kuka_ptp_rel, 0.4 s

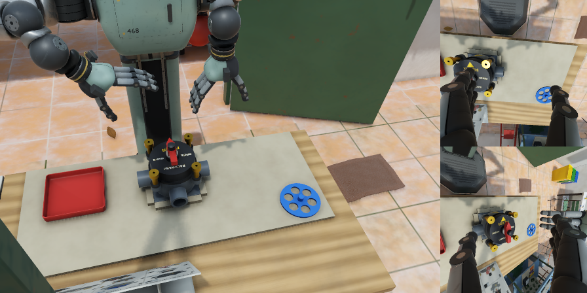R joints 103 58 -81 122 -64 37 76, 424 -92 312, -12 64 -76, -4 76 65, 126, tips 0 -75 145, 23 74 147, 0 74 147, -23 74 147. L joints 139 32 -119 122 -68 34 86, 435 147 280, -1 0 -100, 0 100 0, 126, tips 0 76 145, 23 -74 147, 0 -74 147, -23 -74 147. Torso joints 729. Base. Camera 1189 -75 930, -65 20 -73, 25 97 4

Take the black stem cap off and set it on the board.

R: PTP_REL {A1 12.64, A2 -8.35, A3 -13.22, A4 0.13, A5 -1.16, A6 -0.41, A7 3.11}
L: PTP_REL {A1 0.04, A2 0.00, A3 0.02, A4 -0.02, A5 -0.02, A6 0.05, A7 -0.01}
